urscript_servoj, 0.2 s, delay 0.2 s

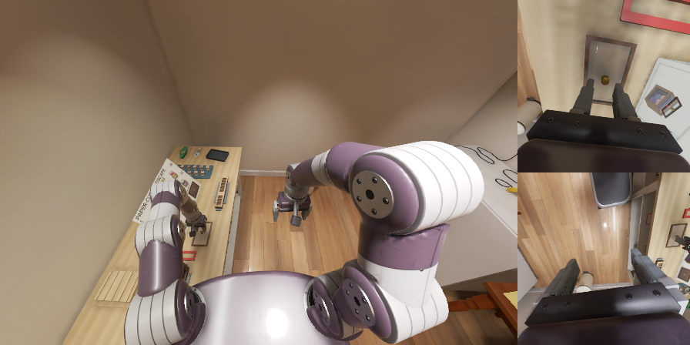R joints -12 -3 20 125 0 38 12, 323 -135 426, 0 0 -100, 0 100 0, 94. L joints 15 82 8 75 0 16 -21, 471 297 55, 0 0 -100, 11 99 0, 36. Torso joints 917. Base. Camera 23 -3 993, 68 -4 -74, -6 -100 0
servoj([-0.2018, -0.0515, 0.3427, 2.1811, -0.0002, 0.6689, 0.2019]) # right
rq_move(0) # right
servoj([0.2560, 1.4262, 0.1325, 1.3055, -0.0014, 0.2789, -0.3642]) # left
rq_move(158) # left
set_torso([0.917])
set_base([0.000, 0.000, 0.0000])

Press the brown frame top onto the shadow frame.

servoj([-0.2021, -0.0494, 0.3424, 2.1789, -0.0003, 0.6701, 0.2022]) # right
servoj([0.2596, 1.4479, 0.1309, 1.2857, 0.0020, 0.2773, -0.3624]) # left
set_base([0.000, 0.000, -0.0003])
